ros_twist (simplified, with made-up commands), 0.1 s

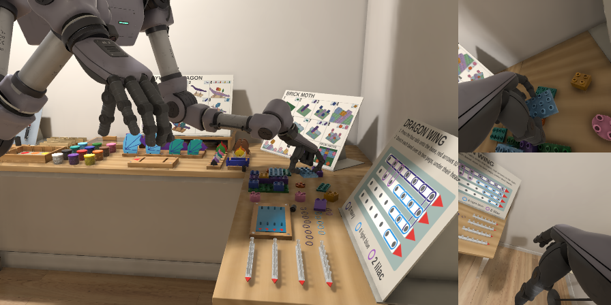R 450 -330 307, 0 0 -100, 100 0 0, 96, tips 15 -12 123, 26 105 124, 5 106 125, -16 106 122, -40 102 103. L 502 381 52, -1 -1 -100, -64 -77 1, 25, tips 15 -20 109, 24 -75 110, 5 -45 62, -12 -43 55, -28 -40 51. Base. Camera 839 -745 414, -46 85 -25, 88 48 -1

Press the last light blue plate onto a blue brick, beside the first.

right_twist: {linear: {x: 0.000, y: 0.000, z: 0.000}, angular: {x: 0.00, y: 0.00, z: 0.00}}
right_gripper: {position: 0.096}
right_thumb: {thumb_x: 0.000, thumb_y: 0.000, thumb_z: 0.000}
right_index: {index_x: 0.000, index_y: 0.000, index_z: 0.000}
right_middle: {middle_x: 0.000, middle_y: 0.000, middle_z: 0.000}
right_ring: {ring_x: 0.000, ring_y: 0.000, ring_z: 0.000}
right_little: {little_x: 0.000, little_y: 0.000, little_z: 0.000}
left_twist: {linear: {x: -0.172, y: -0.088, z: 0.008}, angular: {x: -0.01, y: -0.03, z: -0.66}}
left_gripper: {position: 0.010}
left_thumb: {thumb_x: 0.000, thumb_y: 0.000, thumb_z: 0.000}
left_index: {index_x: 0.000, index_y: 0.000, index_z: 0.000}
left_middle: {middle_x: 0.000, middle_y: 0.000, middle_z: 0.000}
left_ring: {ring_x: 0.000, ring_y: 0.000, ring_z: 0.000}
left_little: {little_x: 0.000, little_y: 0.000, little_z: 0.000}
cmd_vel: {linear: {x: 0.000, y: 0.000}, angular: {z: 0.00}}
